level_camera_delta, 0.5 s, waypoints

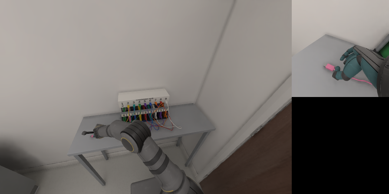R -375 642 427, -51 86 -5, -9 1 100, 13, tips 14 21 90, 14 57 91, 6 36 62. Base. Camera 1543, 0 59 81, 100 0 0

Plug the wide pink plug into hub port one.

R482537497500500502500t500500500i500500500m500500500 B500500500
